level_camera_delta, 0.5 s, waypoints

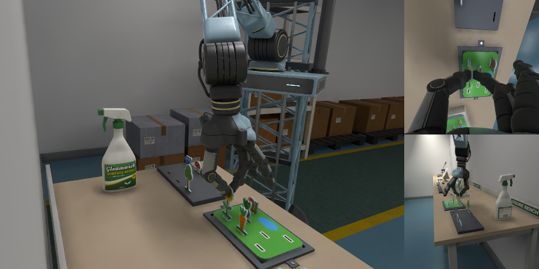R 76 299 631, 11 99 6, 87 -12 47, 0, tips 0 -11 174, 30 98 175, 0 9 177, -30 98 175. Camera 396, 1 27 96, 100 -5 0

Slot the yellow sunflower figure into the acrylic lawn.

R500512500t500523488i500500500m500464478r500501500
